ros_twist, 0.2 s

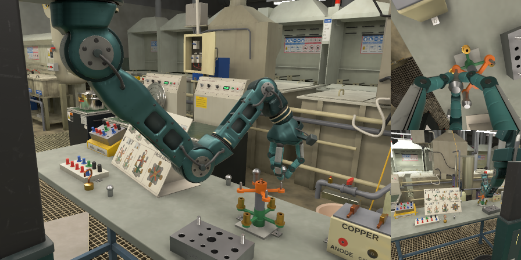R 540 -182 166, 0 -1 -100, -68 73 0, 11, tips 0 -13 152, 13 7 152, -12 7 153. Base. Camera -225 -583 491, 70 68 -24, 70 -71 1

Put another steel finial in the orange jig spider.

twist: {linear: {x: 0.000, y: 0.000, z: -0.024}, angular: {x: 0.00, y: 0.00, z: 0.00}}
gripper: {position: 0.000}
thumb: {thumb_x: 0.000, thumb_y: 0.000, thumb_z: 0.000}
index: {index_x: 0.000, index_y: 0.000, index_z: 0.000}
middle: {middle_x: 0.000, middle_y: 0.000, middle_z: 0.000}
cmd_vel: {linear: {x: 0.000, y: 0.000}, angular: {z: 0.00}}
